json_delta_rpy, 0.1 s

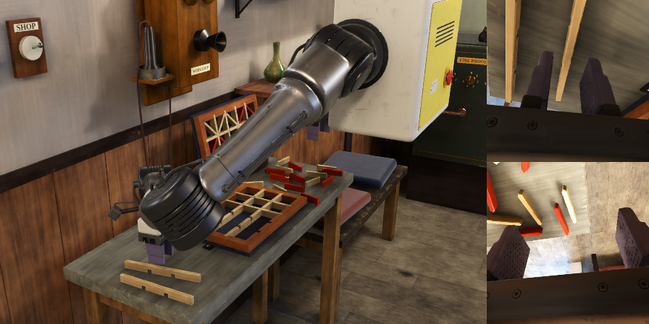R 371 -470 133, 0 0 -100, 0 -100 0, 94. L 398 326 57, 0 0 -100, 21 -98 0, 32. Camera -315 1119 668, 49 -80 -35, -85 -53 -1

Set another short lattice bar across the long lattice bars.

{"left": {"position": {"x": 1.3, "y": -0.2, "z": -10.9}, "grip": 0.26}}
